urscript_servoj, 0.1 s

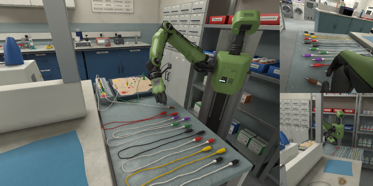R joints -25 134 108 25 138, 501 -253 31, -12 34 -93, 94 35 0, 5, tips 18 32 106, 18 62 108, 6 43 74, -10 40 66. Torso joints 467. Base. Camera 1123 -34 411, -76 -47 -45, -52 85 1
servoj([-0.4373, 2.3466, 1.8864, 0.4296, 2.4156])
rq_move(241)
set_thumb([0.018, 0.032, 0.106])
set_index([0.018, 0.062, 0.108])
set_middle([0.006, 0.043, 0.074])
set_ring([-0.010, 0.040, 0.066])
set_torso([0.467])
set_base([0.000, 0.000, 0.0000])

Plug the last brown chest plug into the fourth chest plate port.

servoj([-0.4428, 2.3571, 1.8989, 0.4089, 2.4067])
set_thumb([0.018, 0.032, 0.107])
set_index([0.018, 0.063, 0.108])
set_middle([0.006, 0.043, 0.073])
set_base([0.000, 0.000, -0.0001])
